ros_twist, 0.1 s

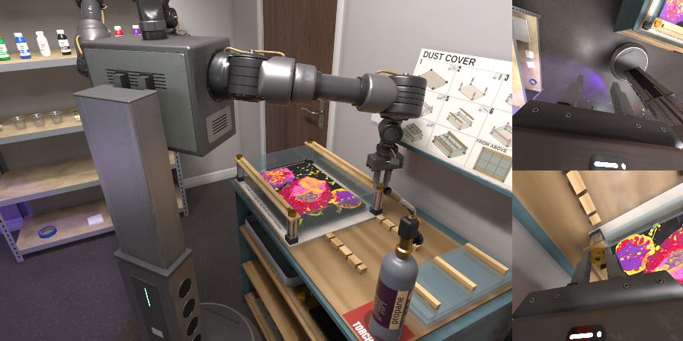R 441 -574 970, 0 0 -100, -59 80 0, 25. L 452 301 1304, 0 0 -100, -60 -80 0, 50. Base. Camera -638 -639 1588, 78 41 -48, 45 -89 -3

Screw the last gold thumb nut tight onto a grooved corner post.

right_twist: {linear: {x: -0.001, y: 0.002, z: -0.006}, angular: {x: 0.00, y: 0.00, z: -1.89}}
right_gripper: {position: 0.016}
left_twist: {linear: {x: 0.000, y: 0.000, z: 0.000}, angular: {x: 0.00, y: 0.00, z: 0.00}}
left_gripper: {position: 0.050}
cmd_vel: {linear: {x: 0.000, y: 0.000}, angular: {z: 0.00}}
